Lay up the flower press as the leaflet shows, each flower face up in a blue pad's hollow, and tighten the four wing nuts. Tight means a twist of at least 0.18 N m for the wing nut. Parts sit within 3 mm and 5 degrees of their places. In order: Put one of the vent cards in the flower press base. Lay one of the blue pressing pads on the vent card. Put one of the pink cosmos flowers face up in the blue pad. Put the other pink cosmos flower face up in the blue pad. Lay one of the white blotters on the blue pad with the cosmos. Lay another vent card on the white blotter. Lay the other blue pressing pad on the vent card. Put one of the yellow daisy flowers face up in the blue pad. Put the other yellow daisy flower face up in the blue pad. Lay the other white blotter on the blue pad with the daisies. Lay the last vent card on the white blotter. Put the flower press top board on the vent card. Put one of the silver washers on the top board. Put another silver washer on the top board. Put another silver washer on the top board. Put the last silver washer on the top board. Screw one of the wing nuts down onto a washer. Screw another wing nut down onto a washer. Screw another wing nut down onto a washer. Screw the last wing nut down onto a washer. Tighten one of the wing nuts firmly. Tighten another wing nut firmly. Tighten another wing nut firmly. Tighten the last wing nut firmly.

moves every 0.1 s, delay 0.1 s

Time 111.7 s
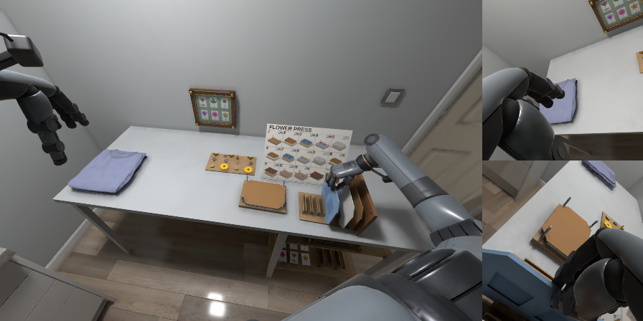C543 R598650368500600500402500518000t516539623i524555624m506554625r487541559e608589282 L421550317500600499537499407096t517513622i529394623m506393625r482393621e375544235 E478543

R500460499r500501498
R500452500
R500449500e510480498
R499448500e509479499
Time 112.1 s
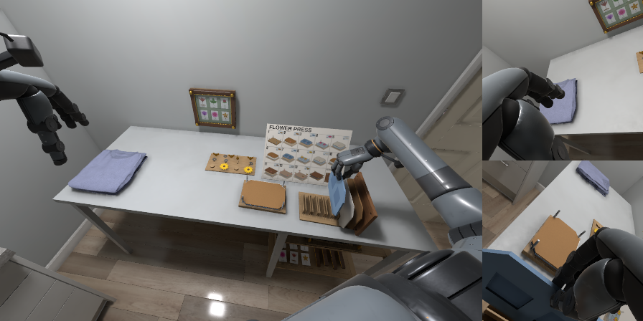C543 R598631369500600500402500519000t516539623i524555624m506554625r487542556e612583281 L421550317500600499537499407096t517513622i529394623m506393625r482393621e375544235 E478543

R496451499501498499500e507481500
R489457499502495497500
R482470499504491494500
R476487498506488491500
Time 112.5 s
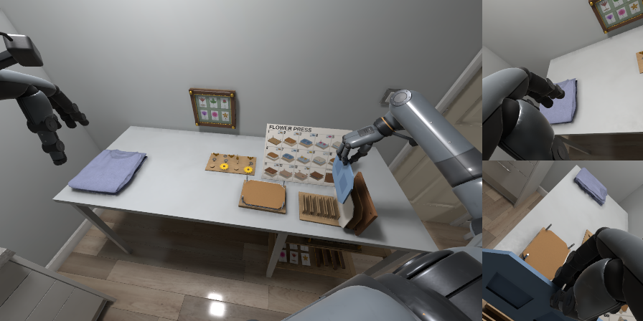C543 R595611368504600503401504513000t516539623i524555624m506554625r487542556e615574280 L421550317500600499537500407096t517513622i529394623m506393625r482393621e375544235 E478543

R474499498506487490500
R473503498506486491500
R473502498507486491500
R474502497507486491500
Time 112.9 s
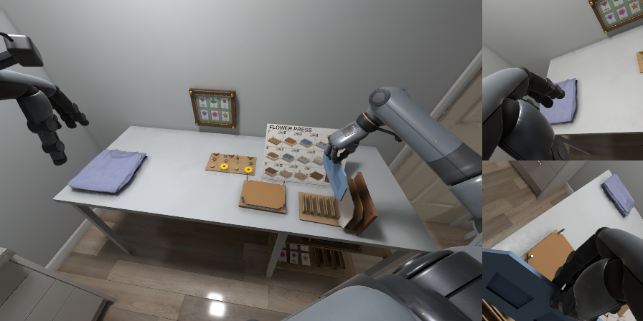C543 R584610368517597515402518494000t516539623i524555624m506554625r487542556e615573281 L421550317500600499537499407096t517513622i529394623m506393625r482393621e376544235 E478543

R474502497506486491500
R473502497507486490500
R473503497507486490500
R473505497507486491500
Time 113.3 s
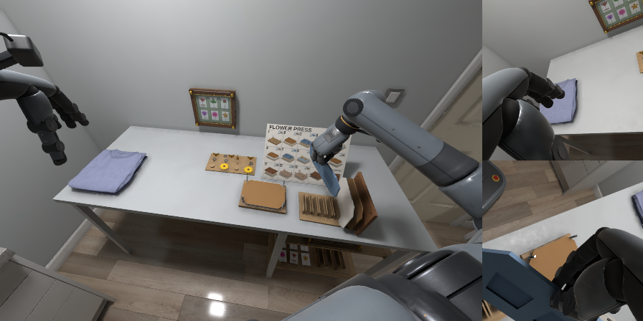C543 R572611367527592529409534476000t516539623i524555624m506554625r487542556e615571282 L421550317500600499537500407096t517513622i529394623m506393625r482393621e375544235 E478543

R474507497507486491500e499491507
R474509497507487490500e498491509
R475512497507487490500
R474514498507486491500
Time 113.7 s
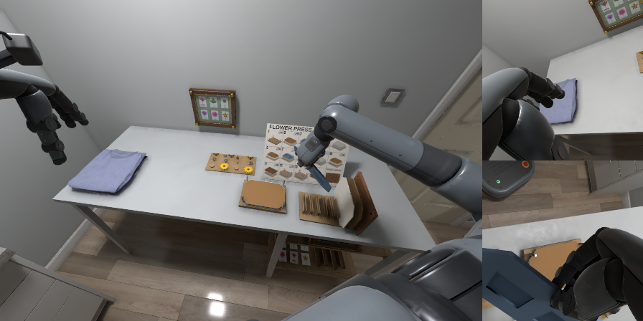C543 R561614366533583545422550463000t516539623i524555624m506554625r487542556e614567286 L421550317500600499537500407096t517513622i529394623m506393625r482393621e375544235 E478543

R474517498506486491500
R475520497506486490500
R475523497507486490500
R475524497507486491500
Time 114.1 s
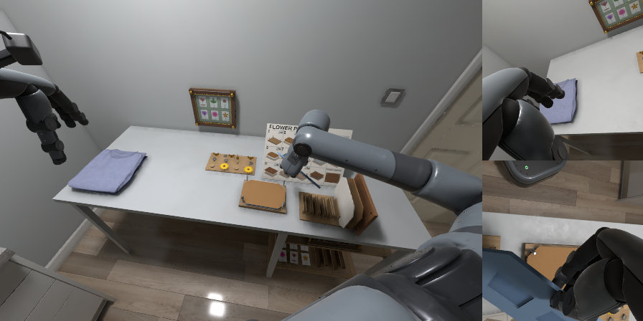C543 R550622366533573560440565454000t516539623i524555624m506554625r487542556e611568291 L421550317500600499537500407096t517513622i529394623m506393625r482393621e376544235 E478543

R475525497507486491500
R475526497507486490500
R475525497507486490500
R475525497507486491500
